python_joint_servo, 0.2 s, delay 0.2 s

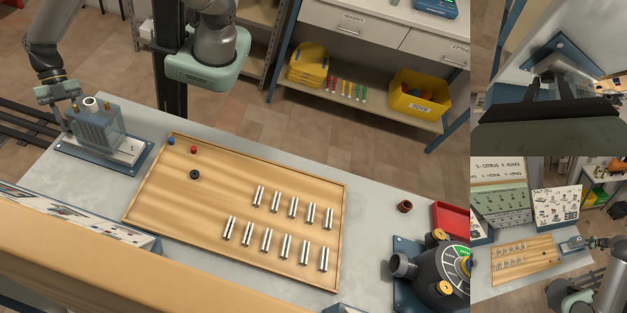R joints 115 47 -30 104 75 69 34, -225 -455 53, 49 -48 -73, 69 72 0, 36. Torso joints 576. Base. Camera 296 -895 757, -7 59 -81, 95 28 13
arm.servo_j([2.001, 0.824, -0.516, 1.822, 1.303, 1.212, 0.593])
arm.gripper.move(0.036)
torso.move(0.576)
base.move(0.000, 0.000, 0.000)

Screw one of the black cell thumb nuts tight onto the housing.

arm.servo_j([2.022, 1.028, -0.467, 1.333, 0.811, 1.604, 0.335])
